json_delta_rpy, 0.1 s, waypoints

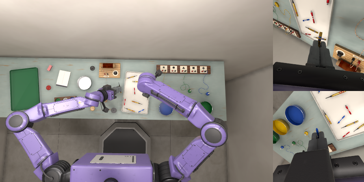R 459 -175 181, -8 -17 -98, 42 89 -19, 5. L 486 11 103, 38 -58 -72, 25 82 -52, 6. Base. Camera 341 -89 1169, 13 -1 -99, 2 -100 1

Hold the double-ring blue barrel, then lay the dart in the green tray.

{"right": {"position": {"x": -3.4, "y": 41.4, "z": -5.3}, "rotation": {"roll": 0.6, "pitch": 11.4, "yaw": 34.4}, "grip": 0.00}, "left": {"position": {"x": -3.0, "y": 10.6, "z": 7.8}, "rotation": {"roll": -17.3, "pitch": 22.8, "yaw": 18.3}, "grip": 0.00}}
